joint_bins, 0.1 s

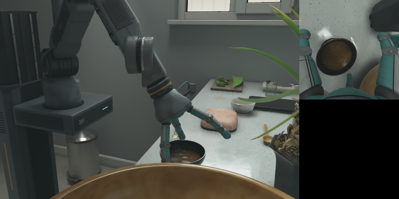R joints 30 42 90 34 33 -18, 665 -260 942, 52 7 -85, 50 -83 24, 142, tips 0 -100 137, 71 41 147, -87 50 137. Torso joints 508. Camera 788 -844 1237, -36 89 -29, 93 38 0

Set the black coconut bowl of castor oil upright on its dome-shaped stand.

129 126 129 127 129 128 255 128 128 128 128 128 128 128 128 128 128
